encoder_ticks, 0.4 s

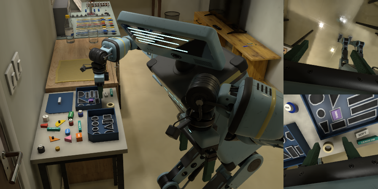R joints 128 96 -96 127 -91 90 -133, 353 -457 861, 1 0 -100, -29 -96 0, 58. L joints 47 116 19 127 133 -100 42, 297 362 1095, 0 0 -100, 0 -100 0, 110. Torso joints 341. Base. Camera 636 839 1641, -32 -80 -52, -93 37 0
3502,3142,950,3487,1009,3066,539,58,2588,3373,2264,3498,3558,916,2526,110,341,0,0,2048

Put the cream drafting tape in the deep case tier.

3471,3174,943,3596,987,3047,663,58,2588,3374,2264,3498,3558,916,2526,110,341,0,0,2048
